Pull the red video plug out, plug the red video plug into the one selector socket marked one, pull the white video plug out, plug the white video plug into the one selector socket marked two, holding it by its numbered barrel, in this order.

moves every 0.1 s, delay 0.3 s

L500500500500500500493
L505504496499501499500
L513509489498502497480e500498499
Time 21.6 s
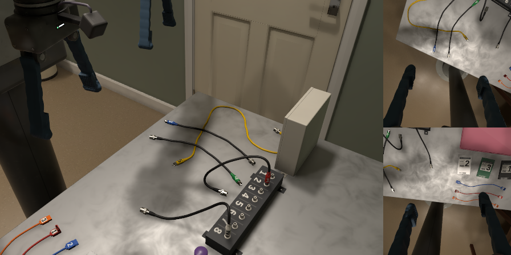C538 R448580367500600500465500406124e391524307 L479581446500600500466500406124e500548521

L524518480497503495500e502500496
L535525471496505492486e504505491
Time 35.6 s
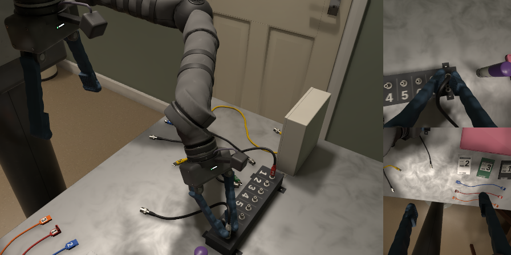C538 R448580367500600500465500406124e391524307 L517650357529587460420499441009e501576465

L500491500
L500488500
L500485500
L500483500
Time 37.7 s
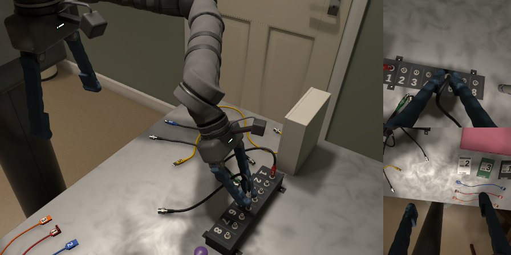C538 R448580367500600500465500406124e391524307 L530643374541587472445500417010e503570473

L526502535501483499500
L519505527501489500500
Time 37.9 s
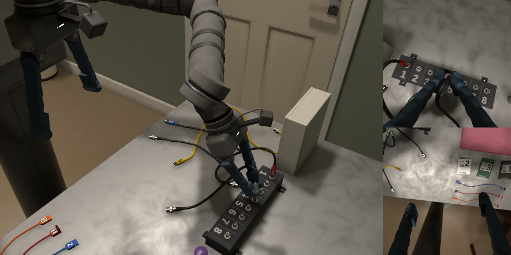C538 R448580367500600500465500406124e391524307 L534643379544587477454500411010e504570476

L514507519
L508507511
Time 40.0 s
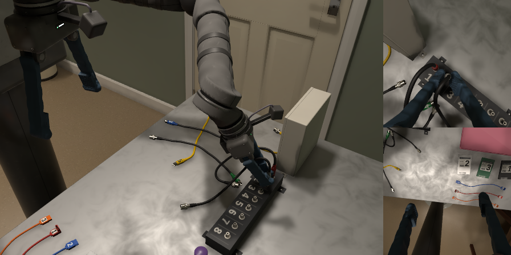C538 R448580367500600500465500406124e391524307 L544650393550587495489500401010e504568475

L499506501
L500502500e500496498
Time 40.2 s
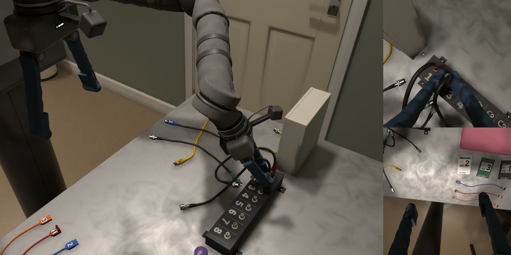C538 R448580367500600500465500406124e391524307 L544650393550586496491500400010e504568474

L500500500500500501500e500492498
L500499500e500490497
hold
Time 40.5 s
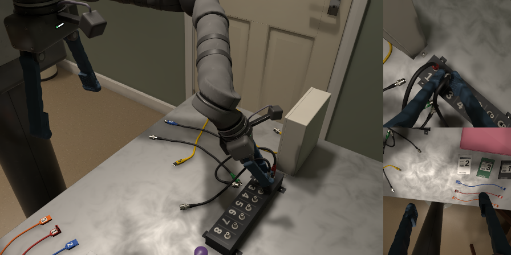C538 R448580367500600500465500406124e391524307 L544650393550586496492500400010e504568474

hold
L500498499
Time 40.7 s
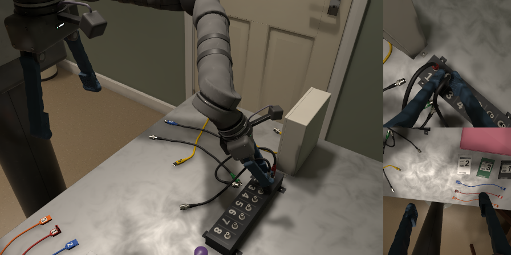C538 R448580367500600500465500406124e391524307 L544650393550586496492500400010e504567474

hold
hold
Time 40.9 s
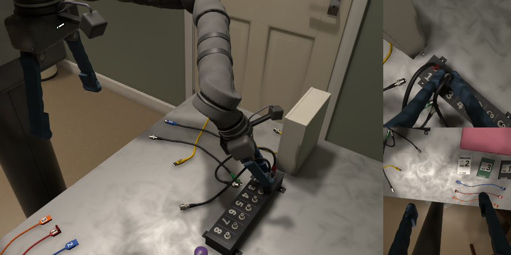C538 R448580367500600500465500406124e391524307 L544650393550587496492500400010e504565474

L500498500500500500510
L500498500500500500506
hold
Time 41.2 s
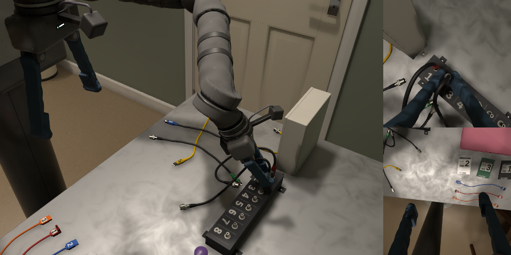C538 R448580367500600500465500406124e391524307 L544649393550587496492500400010e504565474

hold
L499501500
hold
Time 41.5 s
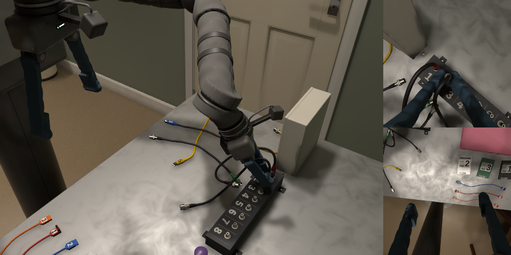C538 R448580367500600500465500406124e391524307 L544649393550587496492500400010e504565473

L497495500
L493484501
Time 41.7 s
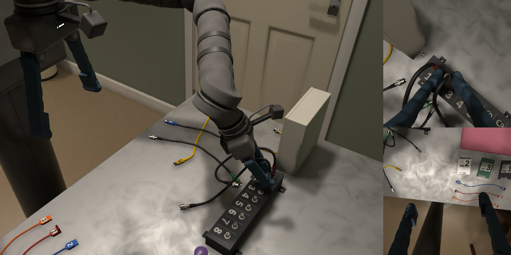C538 R448580367500600500465500406124e391524307 L544649392550587496492500400020e504565473

L487468502500500500524
L481453502
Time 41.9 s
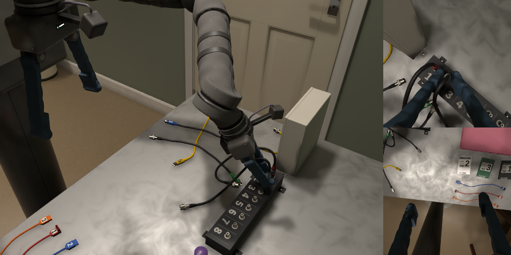C538 R448580367500600500465500406124e391524307 L544649392550587496492500400016e504565473

L477445502500500500540
L475443501500500500540
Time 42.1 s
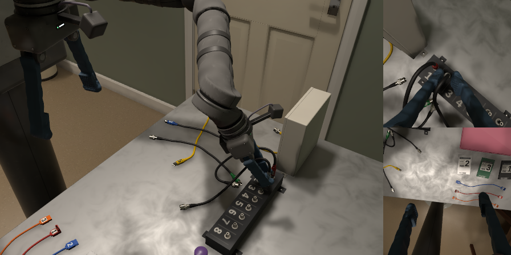C538 R448580367500600500465500406124e391524307 L543648392550587496492500400016e504564474

L476449501500499500540
L479458501500499500538
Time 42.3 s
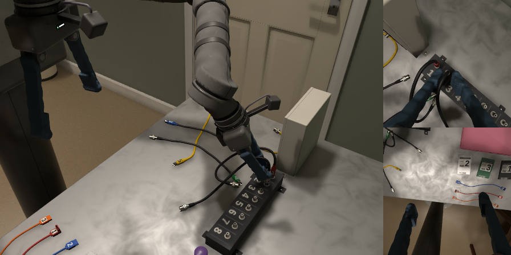C538 R448580367500600500465500406124e391524307 L541641393550587496492500400016e505559475

L485471501
L491483501501500501500
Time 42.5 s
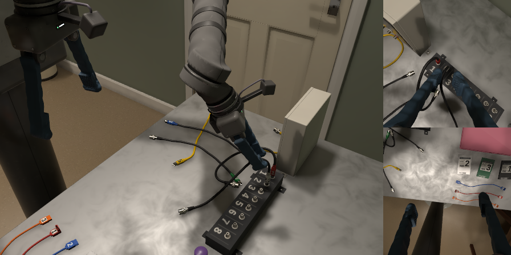C538 R448580367500600500465500406124e391524307 L538634393550586496492500400022e505553477

hold
hold
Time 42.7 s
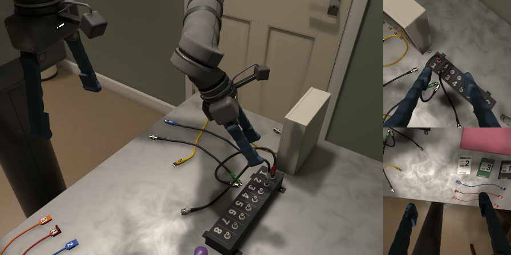C538 R448580367500600500465500406124e391524307 L533625393550586495492499400070e505548477

hold
hold
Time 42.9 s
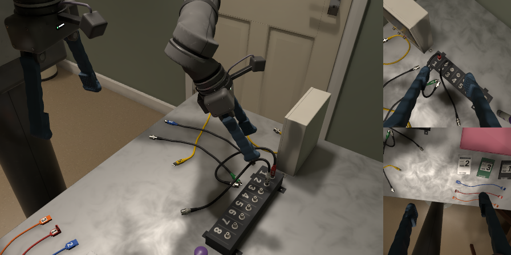C538 R448580367500600500465500406124e391524307 L531621394550586496492499400070e504545477

hold
hold
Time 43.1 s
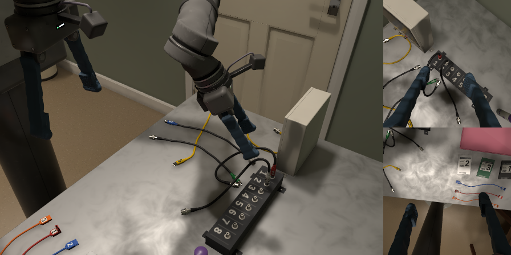C538 R448580367500600500465500406124e391524307 L531620394550587496492500400070e504545477

hold
hold
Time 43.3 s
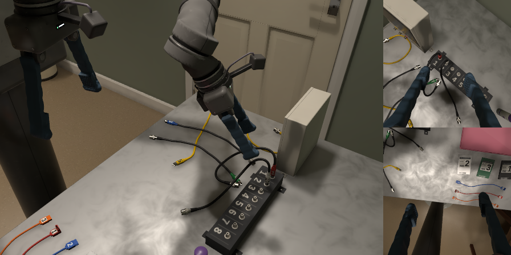C538 R448580367500600500465500406124e391524307 L531620394550587496492500400070e504545477

hold
hold
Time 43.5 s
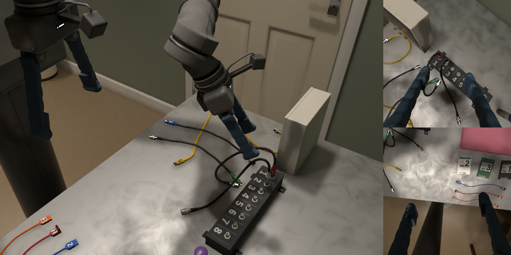C538 R448580367500600500465500406124e391524307 L531620394550587496492500400070e504545477

hold
hold
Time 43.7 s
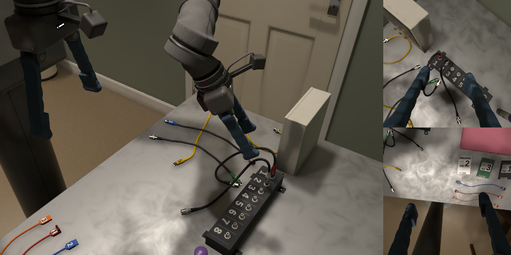C538 R448580367500600500465500406124e391524307 L531620394550587496492500400070e504545477

hold
hold
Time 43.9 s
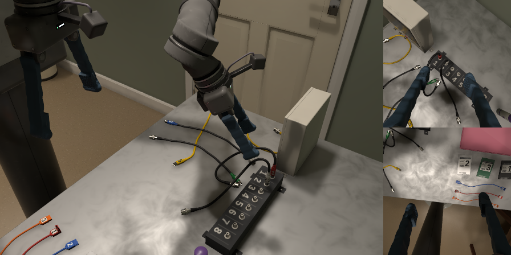C538 R448580367500600500465500406124e391524307 L531620394550587496492500400070e504545477

done
